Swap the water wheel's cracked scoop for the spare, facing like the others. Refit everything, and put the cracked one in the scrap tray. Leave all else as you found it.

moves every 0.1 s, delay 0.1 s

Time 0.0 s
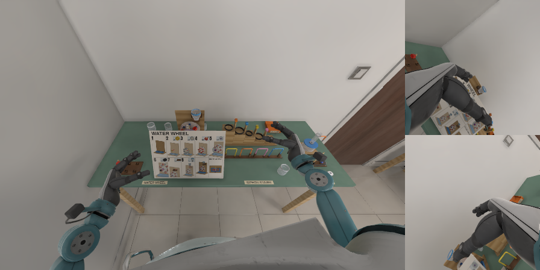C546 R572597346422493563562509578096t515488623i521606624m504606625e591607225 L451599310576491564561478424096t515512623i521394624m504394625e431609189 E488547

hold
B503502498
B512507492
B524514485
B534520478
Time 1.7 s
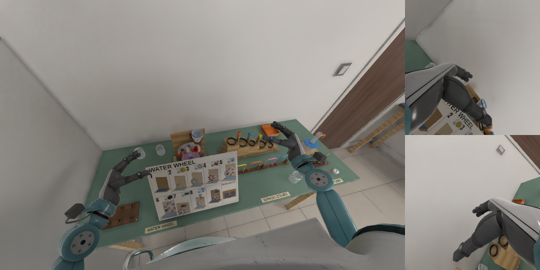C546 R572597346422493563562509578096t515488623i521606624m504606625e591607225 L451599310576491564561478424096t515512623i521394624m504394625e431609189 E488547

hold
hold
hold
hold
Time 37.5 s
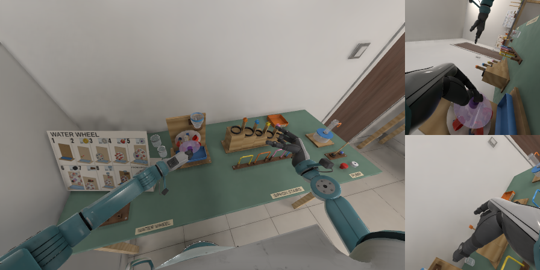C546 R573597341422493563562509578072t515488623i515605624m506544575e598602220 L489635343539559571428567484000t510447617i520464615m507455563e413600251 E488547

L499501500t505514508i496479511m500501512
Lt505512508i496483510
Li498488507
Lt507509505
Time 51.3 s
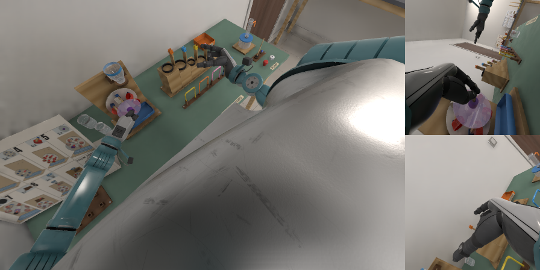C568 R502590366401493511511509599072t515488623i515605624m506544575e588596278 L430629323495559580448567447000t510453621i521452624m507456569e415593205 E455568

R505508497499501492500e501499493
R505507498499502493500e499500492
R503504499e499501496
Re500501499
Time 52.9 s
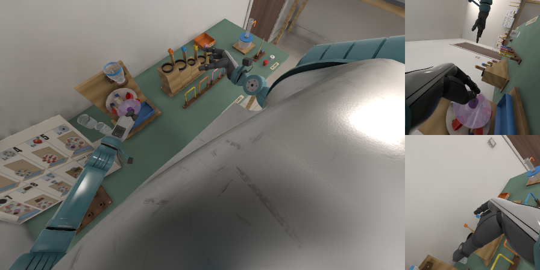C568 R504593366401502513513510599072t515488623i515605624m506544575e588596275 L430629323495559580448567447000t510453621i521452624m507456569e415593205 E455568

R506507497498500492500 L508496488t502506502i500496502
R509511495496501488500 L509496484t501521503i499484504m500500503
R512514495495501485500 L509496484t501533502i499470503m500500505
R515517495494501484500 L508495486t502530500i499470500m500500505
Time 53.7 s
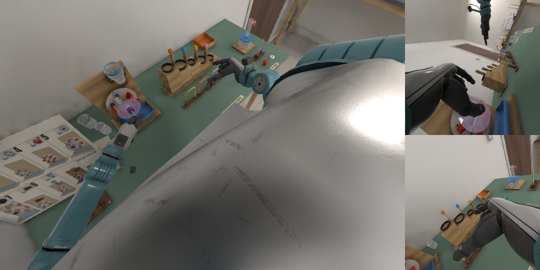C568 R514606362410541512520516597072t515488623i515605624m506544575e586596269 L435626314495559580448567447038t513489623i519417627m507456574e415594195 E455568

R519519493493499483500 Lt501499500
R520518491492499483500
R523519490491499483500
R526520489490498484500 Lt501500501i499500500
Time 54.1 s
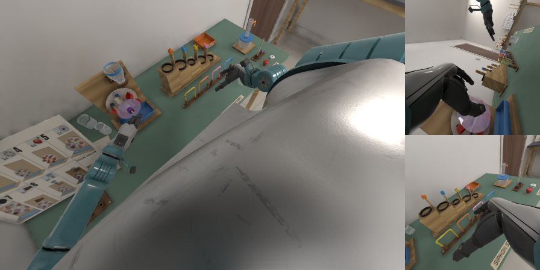C568 R524615358423563505525522594072t515488623i515605624m506544575e590594269 L436626314495559580448567447037t514489624i516417626m507456574e415594195 E455568

R529520488489497485500
R533521487488496486500
R536523486487495487500
R536526486487493487500
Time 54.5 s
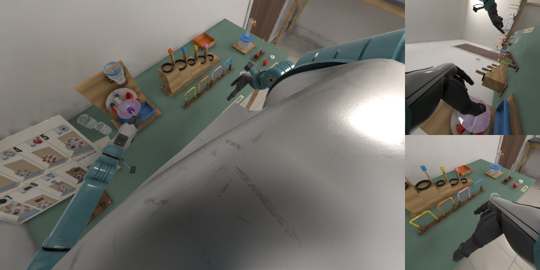C568 R538625352439578490526532591072t515488623i515605624m506544575e598587271 L436626314495559580448567447037t514489625i515417626m507456574e415594195 E455568

R537527486488492487500
R536528486488492488500
R536529487488492488500
R536531487489491488500
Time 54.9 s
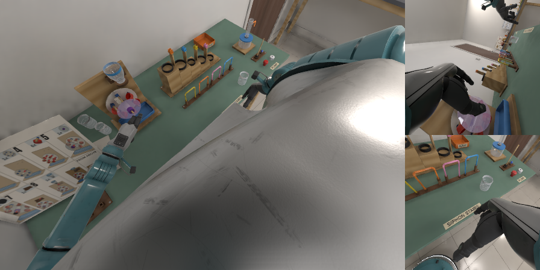C568 R554637345456584469523544587072t515488623i515605624m506544575e606579274 L436626314495559581448567447037t514489625i515417626m507456574e415594195 E455568

R535531487489491488500
R531528489490492490500
R527524490492493492500
R519517493494494494500
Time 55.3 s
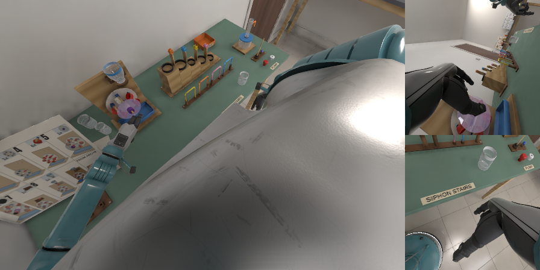C568 R569650339475583451520554582072t515488623i515605624m506544575e609575279 L436626314495559580448567447037t514489625i515417626m507456574e415594195 E455568

R512511496496496495500
R505505498
hold
R500500500
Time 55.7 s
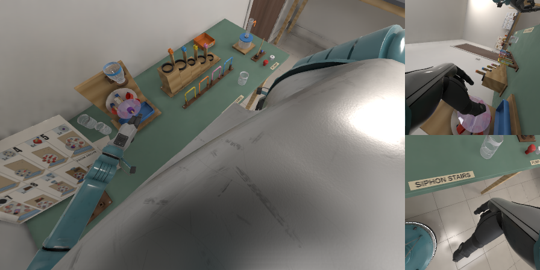C568 R574654337482582446519557580072t515488623i515605624m506544575e609574282 L436626314495559580448567447037t514489625i515417626m507456574e415594194 E455568

hold
hold
hold
L500499500
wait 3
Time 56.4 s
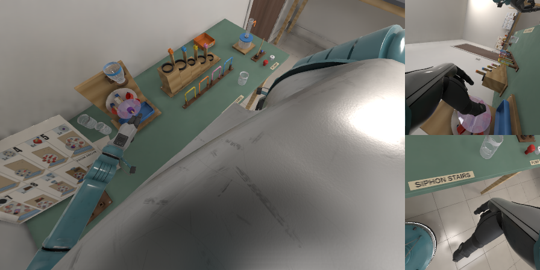C568 R574654337482582446519557580072t515488623i515605624m506544575e609574282 L436626314495559580448567447037t514489625i515417626m507456574e415594195 E455568

hold
hold
L501500501
hold
L500500500
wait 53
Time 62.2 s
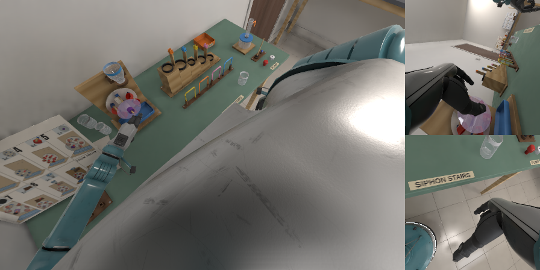C568 R574654337482582446519557580072t515488623i515605624m506544575e609574282 L436626314495559580448567447037t514489625i515417626m507456574e415594195 E455568

hold
hold
hold
hold
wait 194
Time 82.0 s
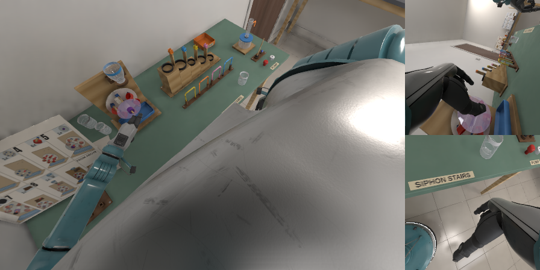C568 R574654337482582446519557580072t515488623i515605624m506544575e609574282 L436626314495559580448567447037t514489625i515417626m507456574e415594195 E455568

hold
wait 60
Rt500502501i500492502 L501489501498500499500
Rt500507502i500487502 L502476502497500498500
Rt500512501i500484501 L503464502496501496500
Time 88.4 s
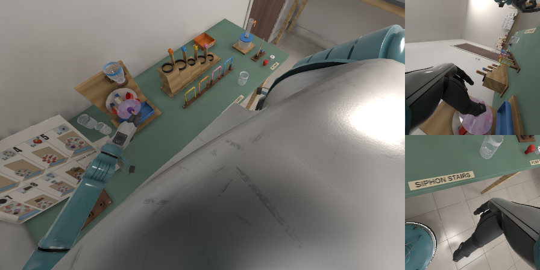C568 R574654337482582446519557580068t515489623i515601625m506544575e609574282 L436622314495560580448567446037t514489625i515417626m507456574e414593195 E455568

Rt500512501i500488500 L504456502494501495500
Rt500509500i500490500 L505452503493500494500
Ri500489500 L506450503494500493500
Rt500505499i500490500 L506449503495501493500
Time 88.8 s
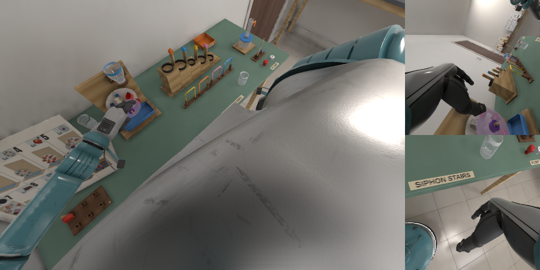C568 R574654337482582446519557580046t515503625i515584626m506544575e609574282 L438604315501567574454566441037t515489625i515417626m507456574e402581198 E455568

Rt500508500i500495500 L505449503496501493500
Rt500510500i500497500 L505449503495500493500
Rt500509500 L506449503495500493500
Rt500503500 L506449503494500493500
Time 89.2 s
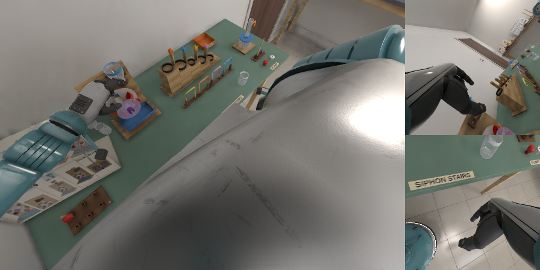C568 R574654337482582446519557580033t515512625i515576626m506544575e609574282 L441581316508572569460566436037t515489625i515417626m507456574e392565204 E455568

Rt500508499i501488498m500500498 L505450503493500494500
Rt500501500i500499500m500500499 L504454503494500495500
Rt500505499i500498499 L504461503494500495500
Rt500501500i499506501m500500501 L503471502495500496500
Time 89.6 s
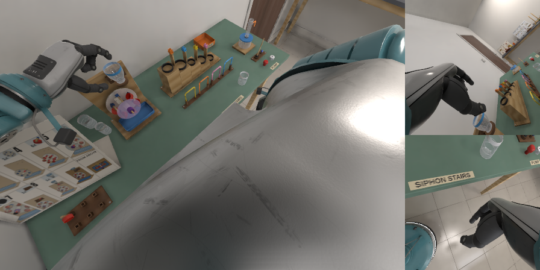C568 R574654337482582446519557580025t515517625i516571625m506544573e609574282 L443561317514577562466563430037t515489625i515417626m507456574e387546210 E455568

L502481502497500498500e499476504
L501490501
Ri500501500
hold
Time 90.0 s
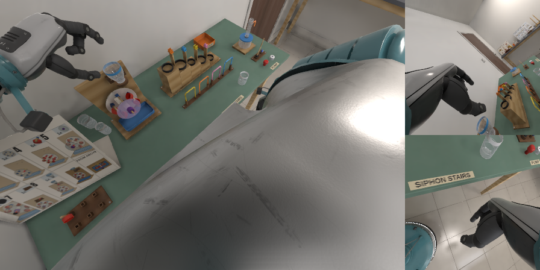C568 R574654337482582446519557580026t515519624i515575626m506544574e609574282 L444554317516579559468561427037t515489625i515417626m507456574e387535212 E455568

hold
R500501500 L500501500
R500504500e500502500 L500504500e500508500
R500508500e499507500 L499509500e499515501
R500512500e498513499 L499513501e498521502
R500515500e498517498 L500516501e498525503
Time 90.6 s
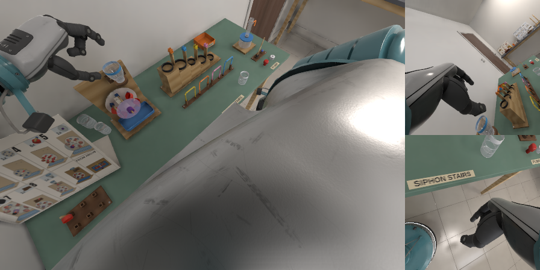C568 R574654336482582446519557580026t515518624i515575626m506544574e609574282 L444555317516579559468561427037t515489625i515417626m507456574e387537212 E455568

R500518500e497520498 L500519500e497528503
R500522500e496522499 L500523500e497531503
R500526500e495523500 L500526501500500499500e498534503
R500525500e495522500 L500525501e498533503
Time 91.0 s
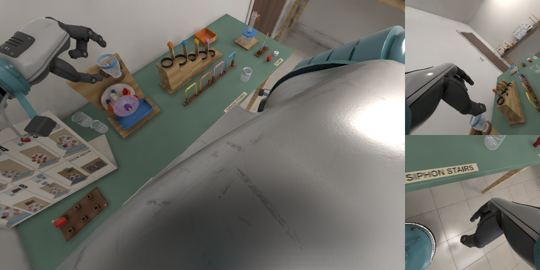C568 R576654335482582446519557580026t515518624i515575626m506544574e610574279 L446555316516579559468561427037t515489625i515417626m507456574e388540211 E455568

R500523500e496521500 L500522500e498530503
R500521499e497519500 L500521500e497528503
R500519499e498518500 L499519500e497526504
R500521500e497520500 L500521500e497528504
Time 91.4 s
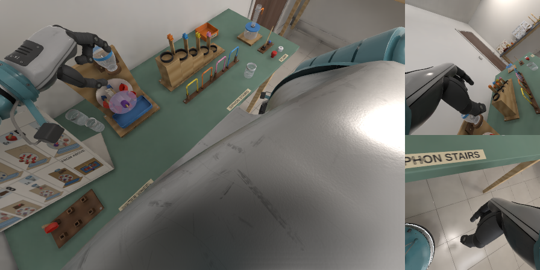C568 R578656333482582446519557580026t515518624i515575626m506544574e610574277 L448556314517579559468561427037t515489625i515417626m507456574e389545210 E455568

R500520500e496520500 L500521500e497528504
R500520500e496519500 L500522500e497527504
R500520500e497518501 L500520500e497526504
R500520500e497518501 L500520500e497526505
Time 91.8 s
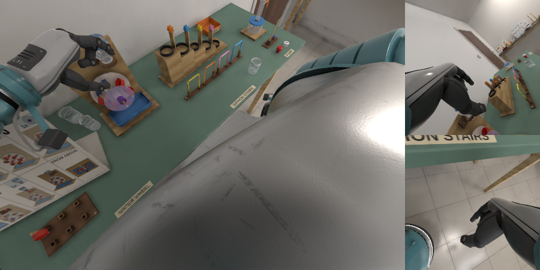C568 R581655330482582446519557580026t515518624i515575626m506544574e611573274 L450556311517579559468561427037t515489625i515417626m507456574e390548210 E455568

R500521500e496519500 L500521501e497527505
R500521500499500499500e496519500 L499521501e497527505
R500519500e497518501 L500520500e497527505
R500519500500500500500e497516500 L500519500499500500500e496527506
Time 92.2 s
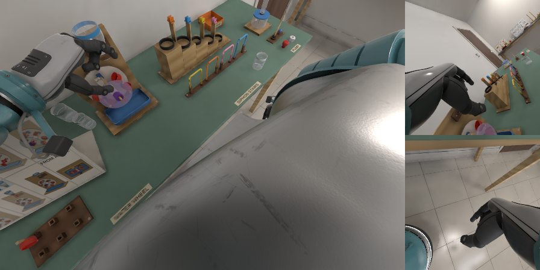C568 R583656327482582445519557580026t515518624i515575626m506544574e612572272 L453556309517579559468561427037t515489625i515417626m507456574e391551209 E455568

R501521500e497517499 L500520500e497528506
R501520500e496517500 L500521500e497527505
R500519500e496517500 L500519500e496526505
R499518500e496516500 L500518500e496525506
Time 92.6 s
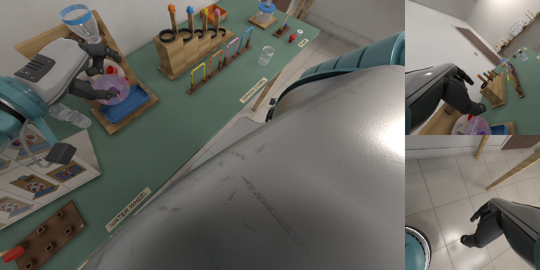C568 R587655324482582445519557580026t515518624i515575626m506544574e614571269 L455556306517580558468560427037t515489625i515417626m507456574e392554208 E455568

R500520500e496517500 L500520500e496526506
R500521500e496517500 L500521500e496528506
R500521500e496517500 L501521500e497529507
R500520500e496516500 L500520500e497528507
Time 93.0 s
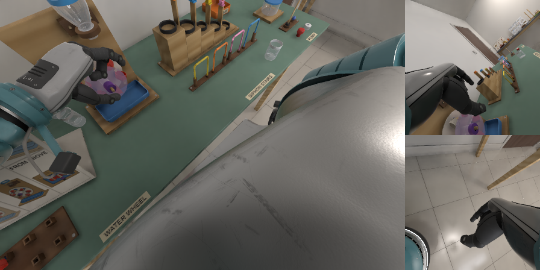C568 R590655321482582445519557580026t515518624i515575626m506544574e615569266 L459556302517580558468560427037t515489625i515417626m507456574e394556208 E455568

R500519500e496516500 L500519500e496527507
R500519500e495516500 L500519500e496527508
R500521500e495517500 L500520500e497528508
R500521500e495517501 L501520500e497529508
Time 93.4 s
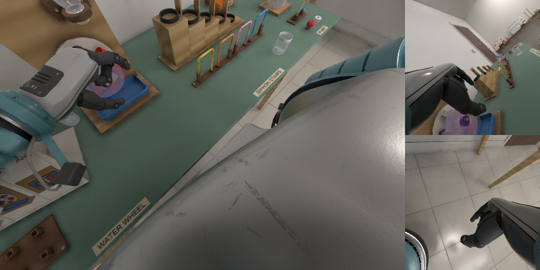C568 R593654318482582445519557580026t515518624i515575626m506544574e617567263 L462555299517580558469560427037t515489625i515417626m507456574e396559208 E455568

R500520500e495516501 L501520500e498529509
R499519500e495515500 L500518500e498529509
R500500500 L499500500500500500500
R501501498
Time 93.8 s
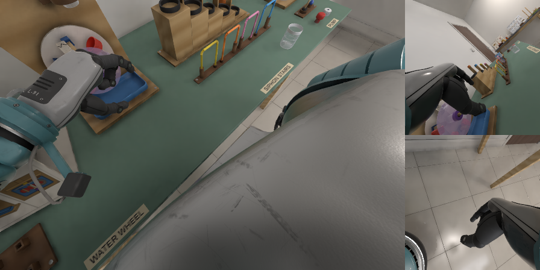C568 R595653315481582446519557580026t515518624i515575626m506544574e617565260 L465554296517579558468560427037t515489625i515417626m507456574e397561208 E455568

hold
hold
hold
hold
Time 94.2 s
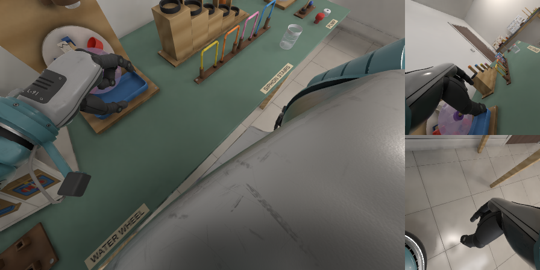C568 R596654315482582445519557580026t515518624i515575626m506544574e617565260 L464554297516579559468561427037t515489625i515417626m507456574e397561208 E455568

Le496493499
Le491479497
Le488469495
Le490467495
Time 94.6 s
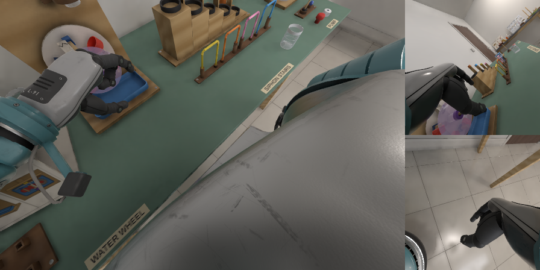C568 R596653315482582445519557580026t515518624i515575626m506544574e618565260 L465554296516579559468560427037t515489625i515417626m507456574e396556207 E455568

Le492467496
Le493468497
Le495469497
Le497474498
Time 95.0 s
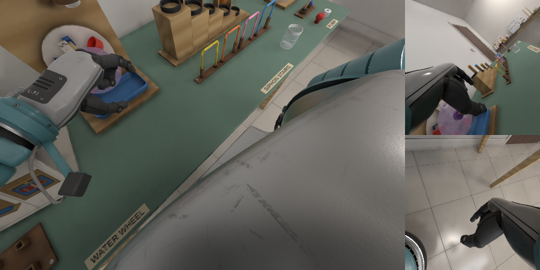C568 R596653315482582445519557580026t515518624i515575626m506544574e618565260 L465554297516579559468561427037t515489625i515417626m507456574e392542206 E455568

hold
hold
hold
hold
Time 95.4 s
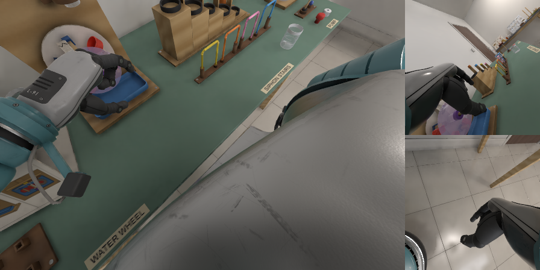C568 R596653315482582445519557580026t515518624i515575626m506544574e618565260 L465554296517579559468560427037t515489625i515417626m507456574e391536205 E455568

R494503497501496502500
R488506494502492503500
R482508490502488505500
R478510488503484506500
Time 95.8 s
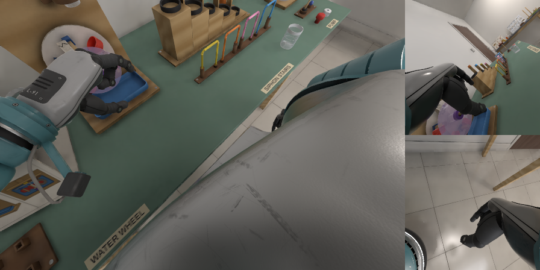C568 R592655313484582446511556582026t515518624i515575626m506544574e617565260 L465554296517579559468560427037t515489625i515417626m507456574e391536205 E455568

R476511487504483506500
R476511487504483507500
R476511487503483507500
R476511487503483507500
